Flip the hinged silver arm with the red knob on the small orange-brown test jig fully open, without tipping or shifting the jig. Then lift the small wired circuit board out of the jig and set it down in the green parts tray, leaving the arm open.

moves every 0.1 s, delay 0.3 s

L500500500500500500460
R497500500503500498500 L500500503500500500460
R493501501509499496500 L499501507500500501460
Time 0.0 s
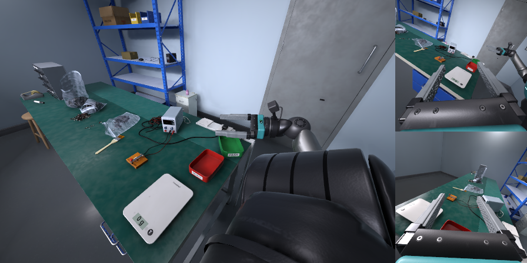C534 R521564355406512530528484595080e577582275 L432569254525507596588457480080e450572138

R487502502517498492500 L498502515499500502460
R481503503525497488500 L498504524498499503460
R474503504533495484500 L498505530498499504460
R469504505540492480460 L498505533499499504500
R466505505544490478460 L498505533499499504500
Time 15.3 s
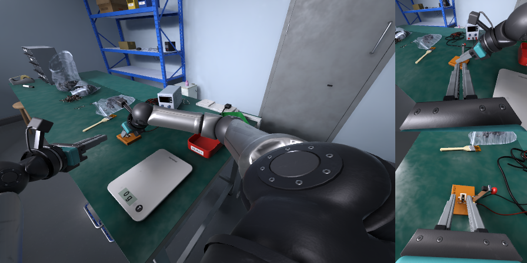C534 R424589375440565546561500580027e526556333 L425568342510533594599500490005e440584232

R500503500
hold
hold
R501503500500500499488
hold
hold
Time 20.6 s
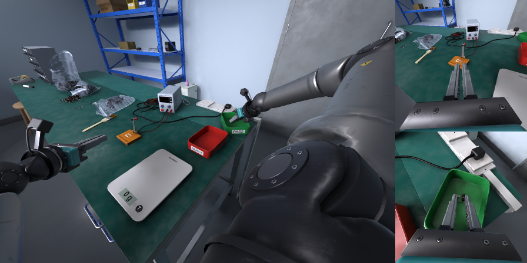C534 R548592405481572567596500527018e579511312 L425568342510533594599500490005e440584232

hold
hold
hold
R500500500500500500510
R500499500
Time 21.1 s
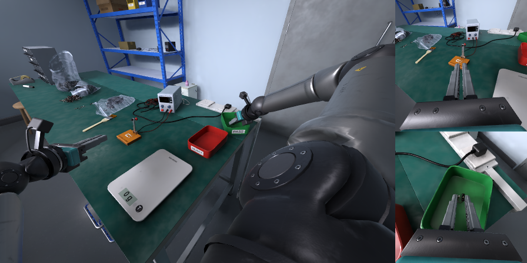C534 R548594405481572567596500527018e579512313 L425568342510533594599500490005e440584232

R500496500
R500491499500500500532
R501483496
R502475492e503481488
R504467487e505477482
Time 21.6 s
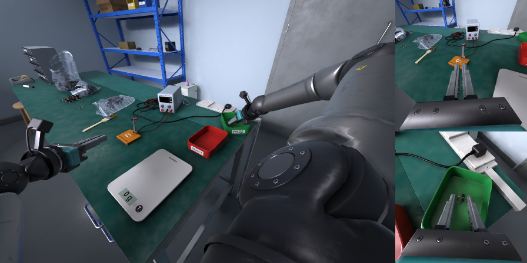C534 R548592405481572567596500527037e579511312 L425568342510533594599500490005e440584232

R505463483
R506462481
R505465482
R503474486
R502484491
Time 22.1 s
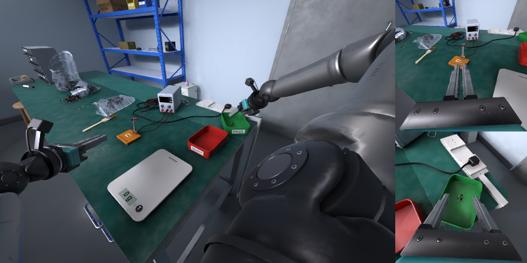C534 R550577399481572567596500527060e581501305 L425568342510533594599500490005e440584232

R501492496
hold
hold
hold
hold
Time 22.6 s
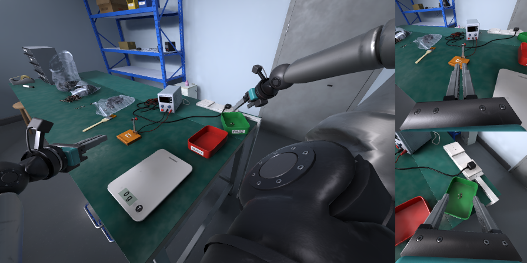C534 R551566393481572567596500527060e583495295 L426568342510533594599500490005e440584232

hold
hold
hold
hold
hold
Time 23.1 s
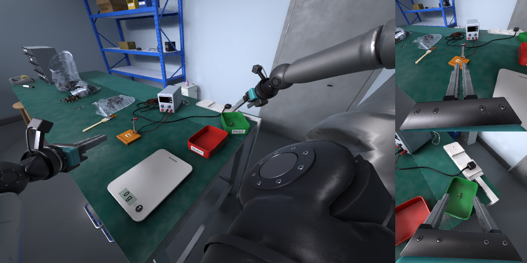C534 R551566393481572567596500527060e583495295 L426568342510533594599500490005e440584232

hold
hold
hold
hold
hold
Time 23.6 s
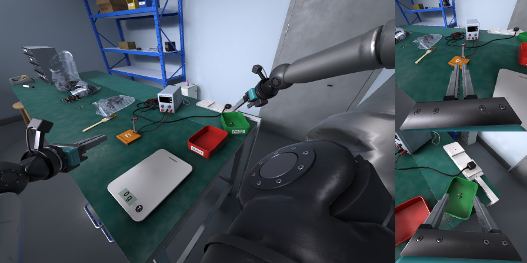C534 R551566393481572567596500527060e583495295 L426568342510533594599500490005e440584232

done
